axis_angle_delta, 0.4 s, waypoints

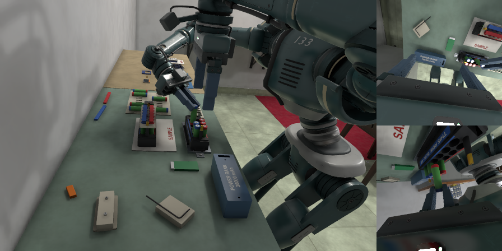R 355 -37 119, -61 61 -50, -71 -71 0, 17. L 378 175 239, 0 0 -100, 0 -100 0, 110. Base. Camera 488 665 417, -16 -87 -46, -99 12 11

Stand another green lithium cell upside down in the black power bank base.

right position: -0.1 0.0 -0.7; rotation: -0.28 -0.90 -0.32 0.3; gripper: 1.0
left position: 0.0 0.0 0.0
